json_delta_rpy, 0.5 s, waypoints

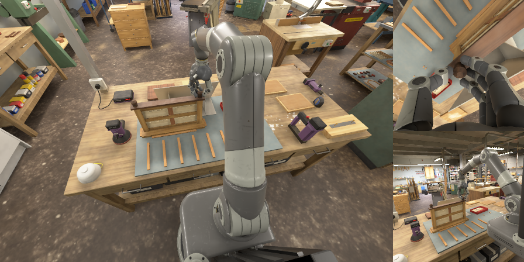R 686 -11 298, 0 1 -100, 70 72 0, 27, tips 0 -23 175, 30 12 176, 0 27 178, -30 15 176. Base. Head -11 53. Camera 12 143 847, 59 -11 -80, -19 -98 0

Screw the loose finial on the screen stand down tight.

{"arm": {"position": {"x": 0.5, "y": 2.6, "z": 0.1}, "rotation": {"roll": -0.4, "pitch": 0.0, "yaw": -60.2}, "grip": 0.08, "thumb": {"thumb_x": 0.0, "thumb_y": 7.4, "thumb_z": -2.1}, "index": {"index_x": 0.0, "index_y": 1.6, "index_z": 0.5}, "middle": {"middle_x": 0.0, "middle_y": -10.2, "middle_z": -2.0}, "ring": {"ring_x": 0.0, "ring_y": 1.5, "ring_z": 1.0}}}
